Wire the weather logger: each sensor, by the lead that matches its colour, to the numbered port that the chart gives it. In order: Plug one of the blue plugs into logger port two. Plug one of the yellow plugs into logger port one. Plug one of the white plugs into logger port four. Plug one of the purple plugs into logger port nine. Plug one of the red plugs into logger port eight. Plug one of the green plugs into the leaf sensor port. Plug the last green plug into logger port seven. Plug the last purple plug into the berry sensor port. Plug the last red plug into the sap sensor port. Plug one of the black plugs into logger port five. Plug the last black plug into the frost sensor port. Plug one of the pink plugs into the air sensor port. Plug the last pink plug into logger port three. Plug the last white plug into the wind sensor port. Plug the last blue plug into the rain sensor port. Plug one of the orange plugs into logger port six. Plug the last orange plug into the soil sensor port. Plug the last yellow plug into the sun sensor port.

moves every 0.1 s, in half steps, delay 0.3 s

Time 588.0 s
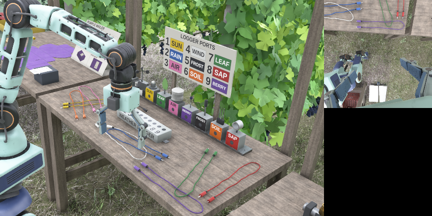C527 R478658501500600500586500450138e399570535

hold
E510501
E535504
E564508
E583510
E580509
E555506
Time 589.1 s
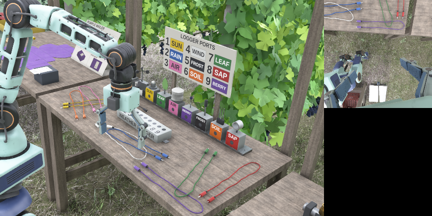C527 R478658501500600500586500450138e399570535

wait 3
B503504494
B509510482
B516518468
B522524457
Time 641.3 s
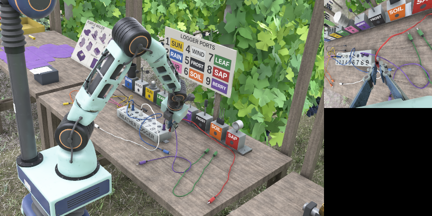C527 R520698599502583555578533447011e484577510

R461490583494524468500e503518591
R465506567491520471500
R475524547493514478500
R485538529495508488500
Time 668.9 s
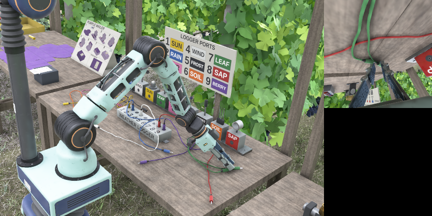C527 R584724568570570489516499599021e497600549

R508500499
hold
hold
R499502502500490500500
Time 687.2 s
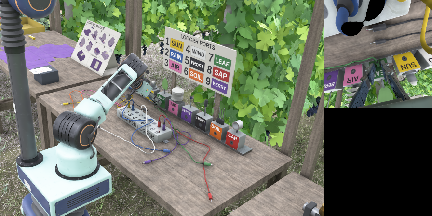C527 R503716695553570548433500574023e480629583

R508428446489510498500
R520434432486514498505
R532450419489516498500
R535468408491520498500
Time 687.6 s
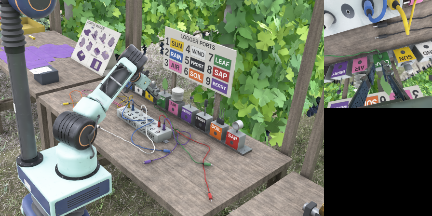C527 R501703688555571543435504576023e480618579

R540484397491524498500e516458455
R543494394493524499500
R545500391496524499500
R545500388498524499500
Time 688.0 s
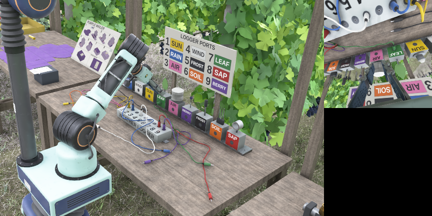C527 R507692671560573531445511583028e481606570

R542502388498524499500e509462447
R545502385498524499500e509466447
R544500389501524498500e504466447
R544500389503526500500
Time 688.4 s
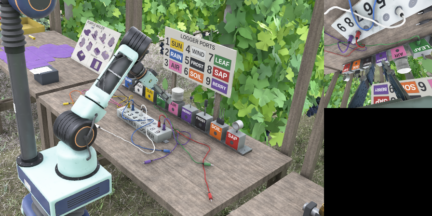C527 R516691647566573519459513590028e483596559

R544500389503524500500
R544502389503524500500
R543504391504524498500
R541510395504524498500e499480456
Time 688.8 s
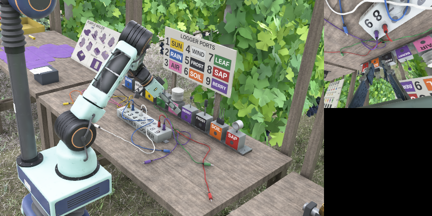C527 R526691623569572508476512596028e484588547

R538526405504522498500e511494470
R534544413507522498500e519506485
R531562426507522498500
R524576436507522498500
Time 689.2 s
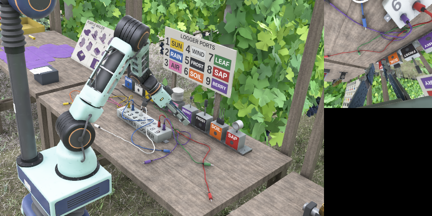C527 R536692599570571499493508599028e483582536

R519576451506518500500
R515566462504514498500
R510544474504510498500
R506526484503506500500
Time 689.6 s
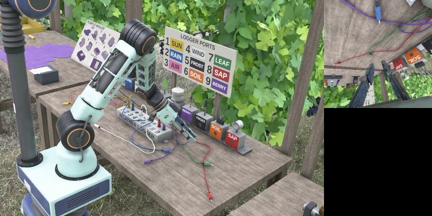C527 R543705582570571491510503600028e489586535

R502512491
hold
hold
hold
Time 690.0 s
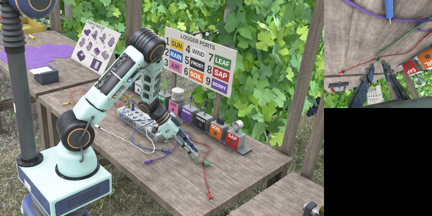C527 R545716576570571488518499598028e495592538

R510502498
R521506497
R538512493e521514489
R550516491499500502500e527518487
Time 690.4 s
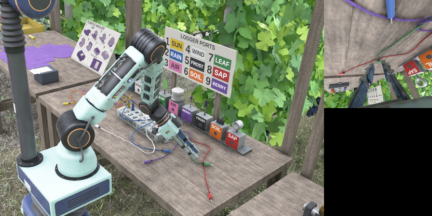C527 R545716575570571488518499598028e495592538

R546522493
R532526494
R518524497
R507522498
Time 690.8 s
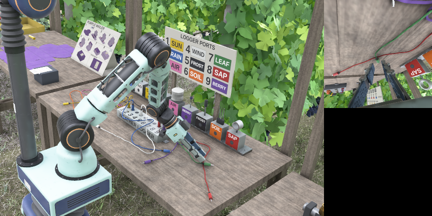C527 R554719574569571487518500598028e499595536

R500518500
R499510502502500501472
hold
R500502500500500500500
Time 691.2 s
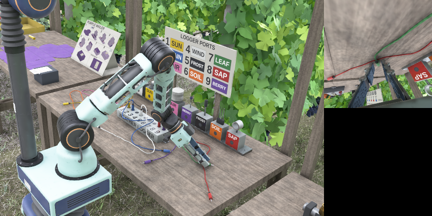C527 R558725573569571487518500598027e503599537

hold
hold
hold
R500498500
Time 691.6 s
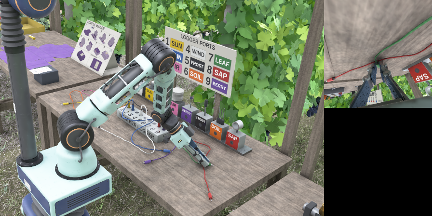C527 R558725573569571487518500598012e504600537

R499492502
R497482503503502500500
R493464508511506499500
R488448514521512497500
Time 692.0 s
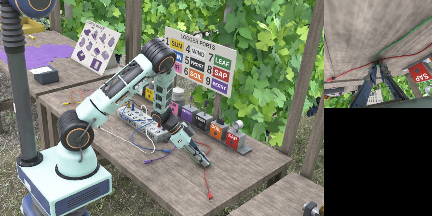C527 R558725573569571487518500598011e504600537

R482428524534520495500
R475416531544528496500e452446463
R469406539554536497500e443442458
R465406543562540499500
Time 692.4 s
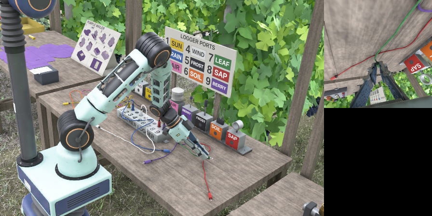C527 R555716576569572491524488596011e500594534

R461412551565540501500
R457422555565540504500
R450440563564540509500
R442456572565540511500
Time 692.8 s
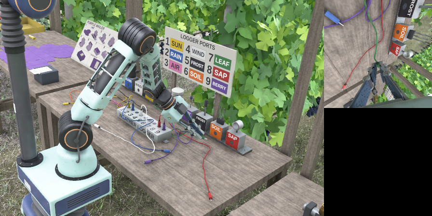C527 R548696585570572504548450572011e487582526

R437476578562540514500
R432490584562540517500e501504517
R428498588564540521500e511510523
R429502587561540524500e513512527
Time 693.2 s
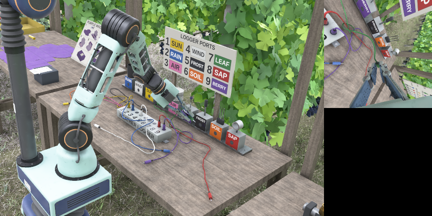C527 R536683599568571518567430524011e475574523

R428504588560540529500e515516532
R428506588560540532500e516518536
R436516576556538533500e522524538
R442530569552536532500
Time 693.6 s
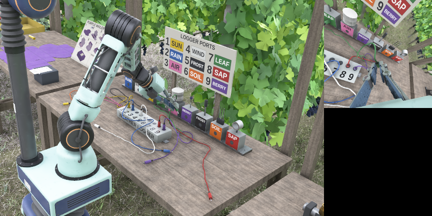C527 R520683618563571531577444470011e476576528

R455546554543530530500
R470556537533524523500
R482562521521516516500
R491562511511508509500
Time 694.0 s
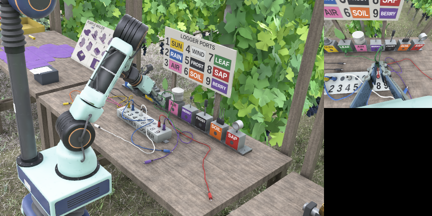C527 R506688634557571542572482433011e481582537

R497554503
R500540500502500501500
R498528499
R498518499
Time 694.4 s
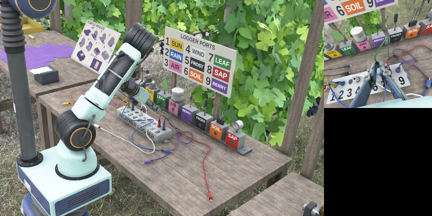C527 R503701639554571546566499424011e488591546

R498508496
R494502492
R488500489
R485498487
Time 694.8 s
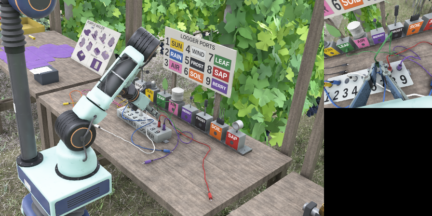C527 R503707639553571546566500425011e491595550

R486498488
R491500492
R494500498
hold
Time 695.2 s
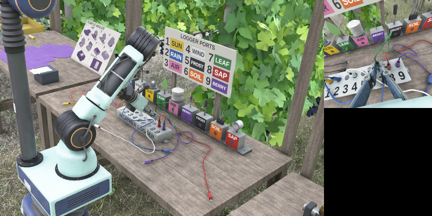C527 R500707636553571546566500425011e490594549

R500500500
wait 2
R509500505
R516500512503500500500
R521502516
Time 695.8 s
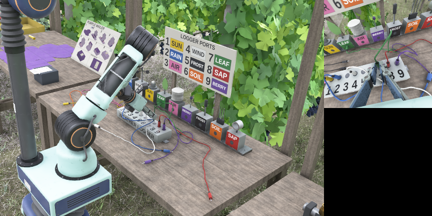C527 R499707635553571546566500425011e490594549

R518506513501500498500
R509510505
R498510499
R488504492
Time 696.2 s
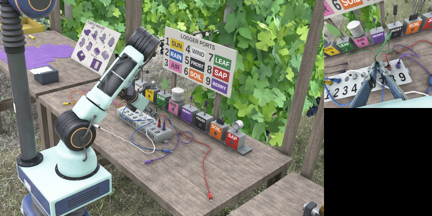C527 R502707638554570547566501425011e491595549

R484502488
R485500487
R489500488e503500497
R494500495
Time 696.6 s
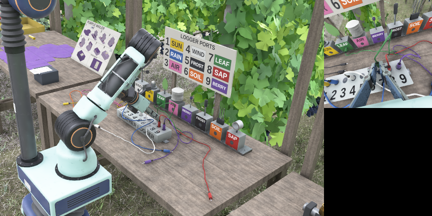C527 R502709638554570547566500425011e491596551

hold
hold
hold
hold
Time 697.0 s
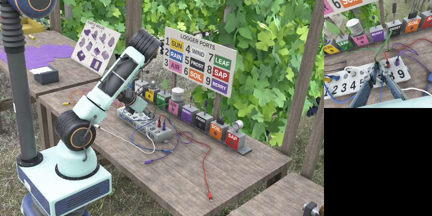C527 R500709635554570547566500425011e491596550

R500504500499500502500
R500510500
R500516500497500500500
R500520497496500502500
R500528497496500505500
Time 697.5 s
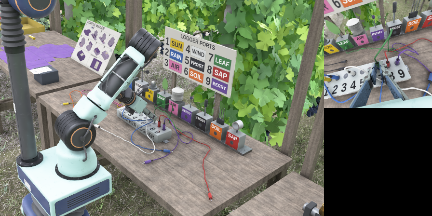C527 R499709635554570547566500425011e491596550

R498532496
R497536495495500506500
R497536495
R498534493493500508500
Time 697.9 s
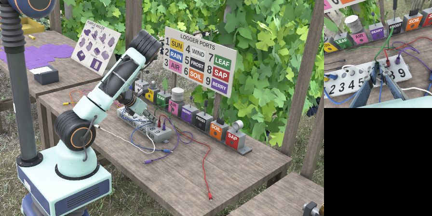C527 R499711636554570546566500425011e492598552

R497536495
R497530495
R498520496495500506500
R500510497497500503500
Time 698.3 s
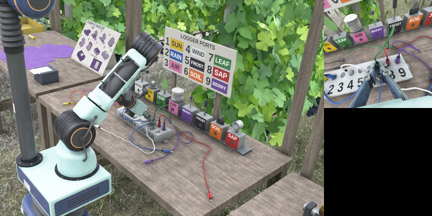C527 R499713635554570547566500425012e493599553

R500508497
hold
hold
R498500499499500502500
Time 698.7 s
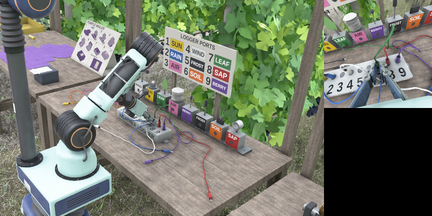C527 R499714635553571547566500425011e493599553

R500496500500500500500
R500494500
R500494500501500498511
hold
hold
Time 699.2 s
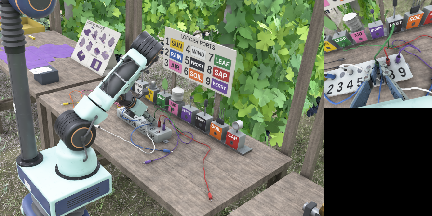C527 R499714635553571546566500425011e493599552

hold
R500500497
R495498493
R489492491
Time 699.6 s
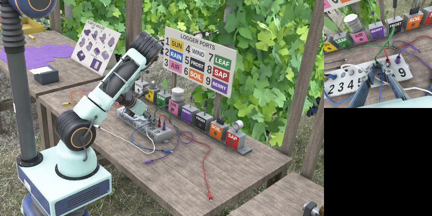C527 R499713636553570547566500425022e493598552

R480484483
R473476473496500499500
R470468468487494494500
R471464466477488490500
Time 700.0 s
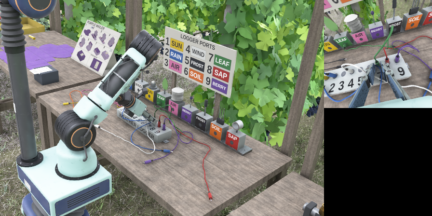C527 R498712634553570547566500425023e492597552

R482466466464482487500
R494468468452476485505e465470482
R502474467442470484500e480482490
R509480463434466484500e490494496
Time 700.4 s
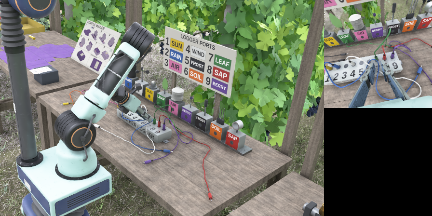C527 R492705628554572543569490428023e485589548

R510490461434462490500e503502500
R511496457433458497500e514508499
R513500452435456504500e524512497
R513502452435454510500e529516494
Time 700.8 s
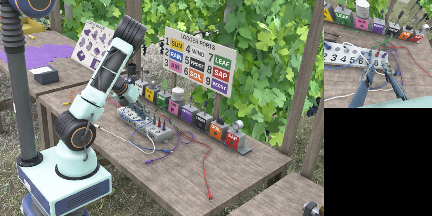C527 R492699620556579523579457456028e480584545

R514502454440452517500e533518489
R514502454445450521500e539518486
R514500451448448526500e544520480
R511500454453446533500
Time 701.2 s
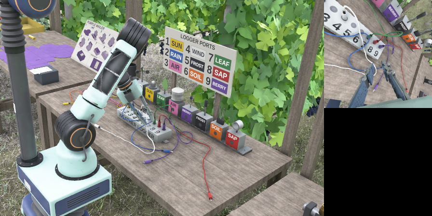C527 R495699610551586500586449508028e484587544

R513502455460444537500
R511502454464442541500
R511500454472442544500e554532457
R510502455479442545500e555538450
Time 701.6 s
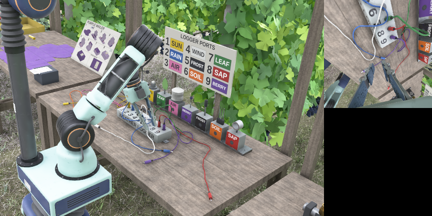C527 R497699600537591482580479556028e493591539

R513504455486442546500e553540446
R510504458490440547500e551544441
R509512460497438548500e553552437
R509520465506438548500e550560437
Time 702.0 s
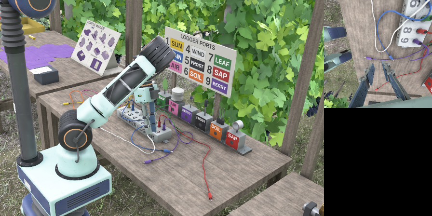C527 R500699589516595473548517586028e505597529

R507526471513440546500e547568437
R506530476517444541500e543574439
R504530480519450536500
R503526484517460529500
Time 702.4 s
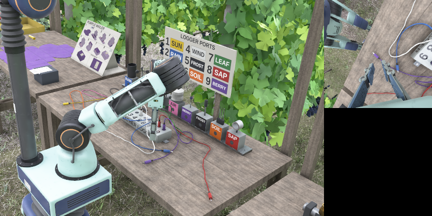C527 R502701581493596473496526596028e516609516

R502520491513472519500
R502512494509482511500
R500506497505490507500
hold
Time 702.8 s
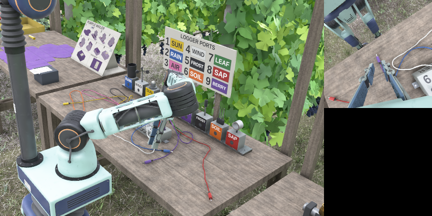C527 R503708576475595480455507589028e524623504

hold
R500500500
R500502500
R497508497
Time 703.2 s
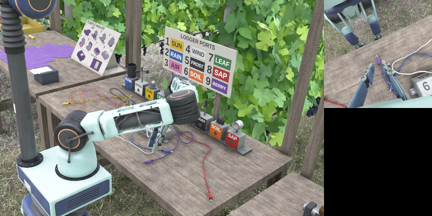C527 R503709575471594482447500585028e525627501

R493518496
R488534492
R484544491500500497500
R487548491e507522498
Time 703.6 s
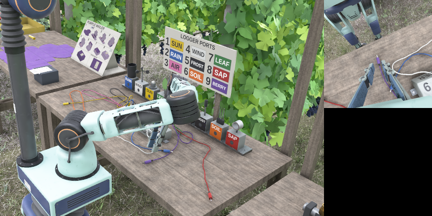C527 R503711575471594482447500585028e525627502

R491542495
R495536496
R498526499
R500514500
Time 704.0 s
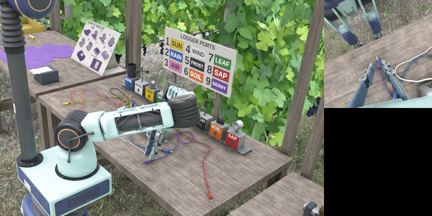C527 R500720573472594481447501585028e526631501

R500508500500502500472
hold
hold
hold
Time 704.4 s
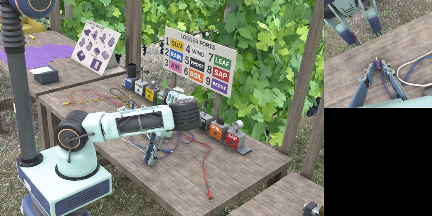C527 R500725573472594481448501585028e527633502

hold
hold
R500498500
R500490500
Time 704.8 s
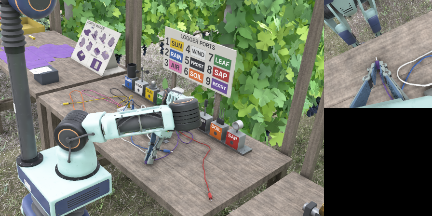C527 R500725573472594482448501586012e527634502

R500480503497502500500
R502462507493512499500
R504444511489526498500e492470512
R506428521481540497500
